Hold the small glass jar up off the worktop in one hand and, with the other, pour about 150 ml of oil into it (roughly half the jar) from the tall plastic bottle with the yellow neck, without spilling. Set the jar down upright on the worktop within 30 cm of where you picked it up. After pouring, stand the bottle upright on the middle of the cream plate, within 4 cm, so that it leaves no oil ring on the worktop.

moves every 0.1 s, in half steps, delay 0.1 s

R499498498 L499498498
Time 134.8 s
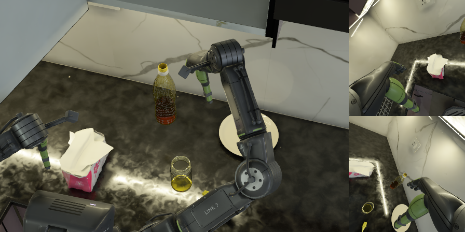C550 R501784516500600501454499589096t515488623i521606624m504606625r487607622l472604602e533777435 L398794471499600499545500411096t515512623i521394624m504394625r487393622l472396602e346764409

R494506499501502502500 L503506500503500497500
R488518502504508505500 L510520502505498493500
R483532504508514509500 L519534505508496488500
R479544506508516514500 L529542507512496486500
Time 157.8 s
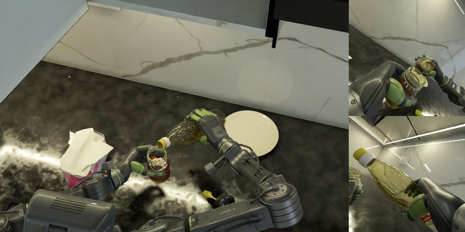C550 R496854535442559555477423559037t516521623i521575624m504572624r487575621l472589609e549806434 L473859504597522505505502400056t515495624i520424626m504422625r487421622l472424609e359855443

hold
hold
R500496497500500500500
hold
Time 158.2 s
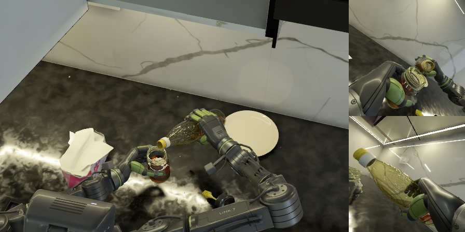C550 R496854535442560555477423559037t516521623i521574624m504572624r487575621l472589609e549806434 L473859504597522505505502400056t515495624i520424626m504422625r487421622l472424609e359855443

hold
R496500495497500503500 Lt502475498l501502500
R495504494493500508500
R495510494488500514500
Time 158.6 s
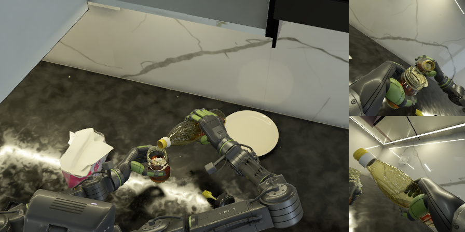C550 R495854535440559554479423561037t516521623i521574624m504572624r487575621l472589609e549807434 L473859504597522505505502400056t515495624i520424626m504422625r487421622l473424609e359855443

R495512494484500518500
R501514494482500522500
R507512497480502526500
R520508502479502528500
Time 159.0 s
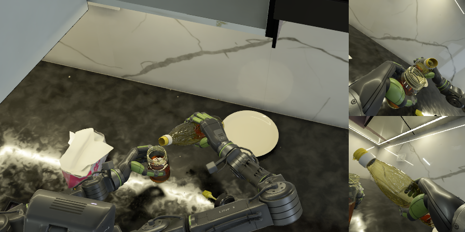C550 R495858534431556547490429570037t516521623i521574624m504572624r487575621l472589609e548807437 L473859504597522505505502400056t515495624i520424626m504422625r487421622l473424609e359855443

R533502509479504528500
R549492517479504528500
R563482524481506528500
R569476529481508528500
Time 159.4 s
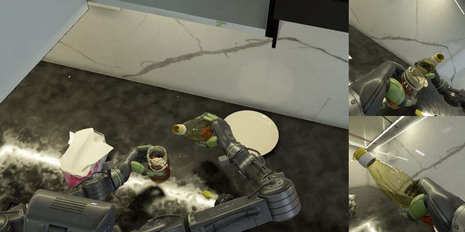C550 R504857537421546540506441581037t516522623i521575624m504572624r487575621l472589609e548807440 L473859504597522505505502400056t515495624i520424626m504422625r487421622l473424609e359855443

R569474529481510528500
R565474527481510528500 L495508491501502502500
R558474525481510528500 L493520482503506503500
R552478523483510529500 L493526482503506503500
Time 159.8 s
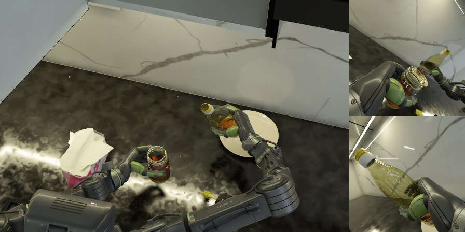C550 R518852543415534540523457587037t516522623i521575624m504572624r487575621l472589609e547807442 L472861503597523504504502400056t516495624i520424626m504422625r487421622l473424609e358856443

R549480520483510529500 L494526487t500475498i500514497l500501500
R546484519481510528500 L497526493
R545490518481510528500 L496522495
R538500515483510527500 L497514497
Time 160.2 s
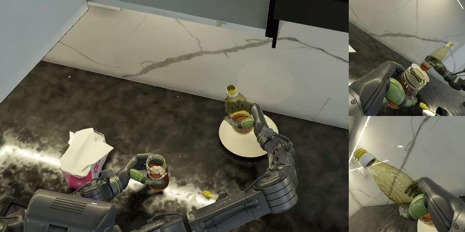C550 R529849548412521542537476590037t516522623i521575624m504572624r487575621l472589609e546808445 L472867501597524502502503400056t515495624i520424625m504422625r487421622l473424609e358861441

R534506514485508523500
R526516510487508518500
R519524505490506516500
R511528501495504509500
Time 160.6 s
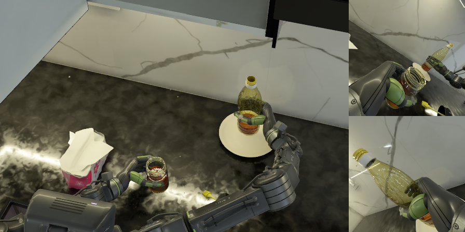C550 R536852552411510545545493589037t516522623i521575624m504572624r487575621l472589609e546812448 L472869501597524502502503400056t515495624i520424625m504422625r487421622l473424609e358861440

R506526501498502504500
R502514499
R497504497
hold
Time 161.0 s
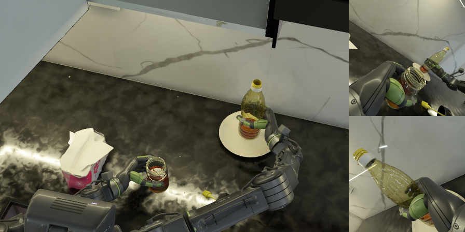C550 R538857552412508546546496589037t516522623i521575624m504572624r487575621l472589609e546815450 L472869501597524502502503400056t515495624i520424625m504422625r487421622l473424609e358861440

hold
hold
L497500497
L497504497
